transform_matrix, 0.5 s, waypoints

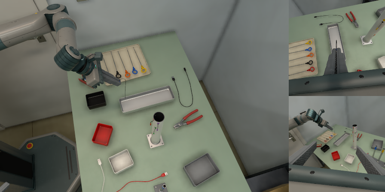R 370 -366 483, 60 69 -41, 62 -72 -31, 128. L 663 59 273, 58 -2 -82, -4 -100 0, 2. Camera 644 -453 1063, 13 46 -88, 96 -27 0
right matrix: 0.513 0.617 0.597 0.370 0.068 -0.723 0.688 -0.366 0.856 -0.312 -0.413 0.483; gripper: 0.128
left matrix: 0.817 -0.038 0.576 0.663 -0.032 -0.999 -0.021 0.059 0.576 -0.001 -0.817 0.273; gripper: 0.002

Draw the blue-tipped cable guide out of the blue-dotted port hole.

right matrix: 0.512 0.617 0.597 0.370 0.069 -0.723 0.688 -0.366 0.856 -0.311 -0.413 0.483
left matrix: 0.818 0.007 0.575 0.658 0.005 -1.000 0.005 0.065 0.575 -0.001 -0.818 0.252; gripper: 0.000
